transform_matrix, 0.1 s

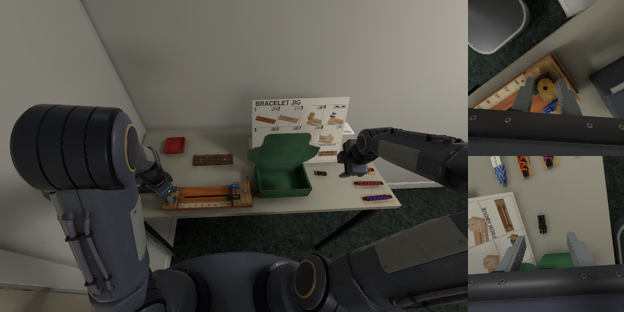R 421 -427 158, 32 -18 -93, -92 17 -36, 59. L 376 233 70, 0 0 -100, 65 76 0, 32. Base. Head -3 50. Camera 49 -5 689, 64 -3 -77, -5 -100 0
right matrix: -0.227 -0.918 0.324 0.421 -0.967 0.174 -0.184 -0.427 0.113 -0.355 -0.928 0.158; gripper: 0.059
left matrix: -0.758 0.652 -0.002 0.376 0.652 0.758 -0.003 0.233 -0.001 -0.003 -1.000 0.070; gripper: 0.032
base: 0.000 0.000 0.000
head: -0.053 0.872

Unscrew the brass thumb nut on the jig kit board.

right matrix: -0.227 -0.918 0.324 0.421 -0.967 0.174 -0.186 -0.427 0.114 -0.356 -0.928 0.158
left matrix: -0.347 0.938 -0.004 0.376 0.938 0.347 -0.001 0.232 0.000 -0.004 -1.000 0.069
